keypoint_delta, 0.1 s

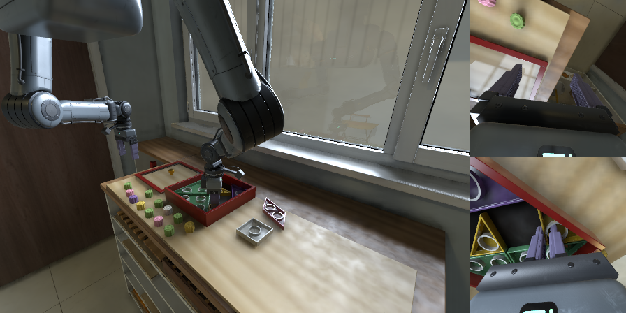R -68 430 656, 0 100 1, 2 1 -100, 13. L -496 335 932, 0 100 0, -84 0 55, 94. Base. Camera 1206, 0 35 94, 100 -1 0

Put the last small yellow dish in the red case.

R500501500500500510500500490 L500500500 B500500500
